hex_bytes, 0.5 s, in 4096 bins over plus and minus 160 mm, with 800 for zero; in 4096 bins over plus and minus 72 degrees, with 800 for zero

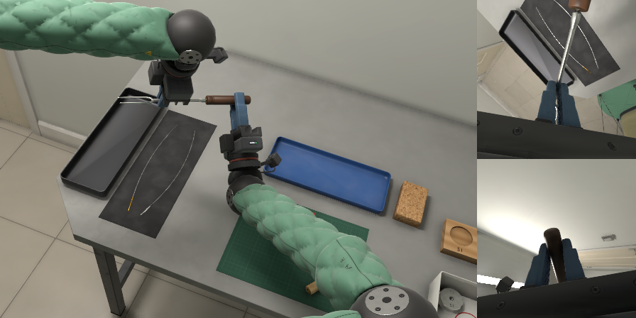R 63 767 781, -15 -48 86, -30 85 42, 18. L -89 730 734, -26 94 22, 22 28 -93, 5. Camera 1018, 7 78 63, 100 -9 0

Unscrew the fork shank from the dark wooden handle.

7FF8038018007FF801FFB8097DD80A2608017FDFFF
